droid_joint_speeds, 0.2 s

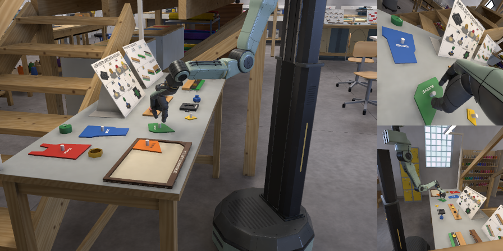R joints -16 17 79 -37 -92 84, 616 24 58, -1 0 -100, 33 -94 0, 24, tips 20 26 148, 19 86 150, 8 52 89, -13 48 80. Torso joints 817. Base. Camera 978 1441 585, -31 -88 -36, -94 33 0

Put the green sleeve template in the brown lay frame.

[-0.02, 0.01, -0.20, -0.04, 0.15, 0.14, 0.85, 0.001, 0.029, 0.000, 0.006, -0.031, 0.000, 0.000, 0.000, 0.000, 0.000, 0.000, 0.000, 0.000, 0.000, 0.000, 0.00]
